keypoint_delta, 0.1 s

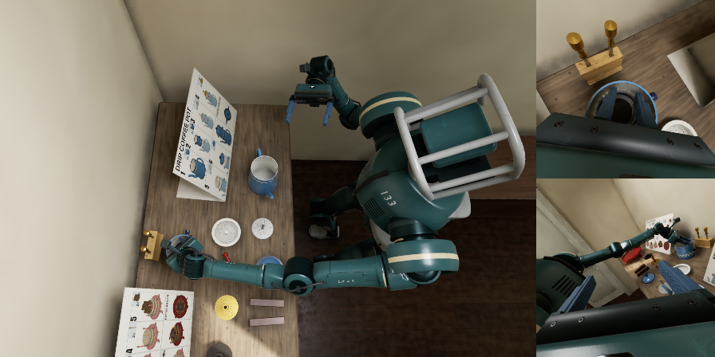R 172 877 551, -26 7 -96, -89 36 27, 110. L -245 1153 208, -44 79 43, 70 0 72, 31. Base. Camera 1250, 6 93 37, 100 -6 0

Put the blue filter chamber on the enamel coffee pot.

R500500500 L499485495
